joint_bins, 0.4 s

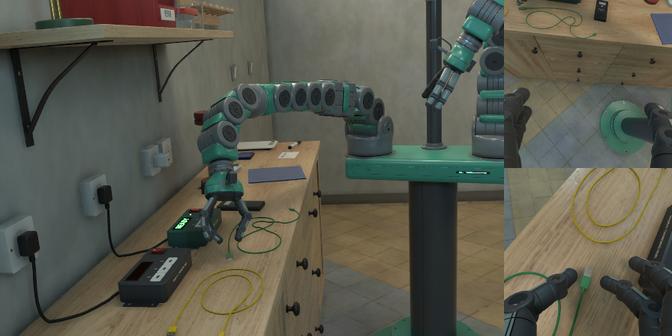R joints 19 27 -2 2 25 23 21, 945 -334 857, 45 28 -85, 73 -67 16, 41, tips 0 -21 146, 12 54 147, -12 21 147. L joints -11 2 14 24 6 23 19, 523 58 1111, 8 -56 -82, -96 -25 8, 126, tips 0 75 145, 12 -74 147, -12 -74 147. Camera 1986 240 1279, -88 -42 -22, -42 91 -8

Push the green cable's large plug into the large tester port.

129 129 127 130 127 124 122 84 128 128 128 128 128 128 128 128 128 128 128 128 128 128 128 128 255 128 128 128 128 128 128 128 128 128
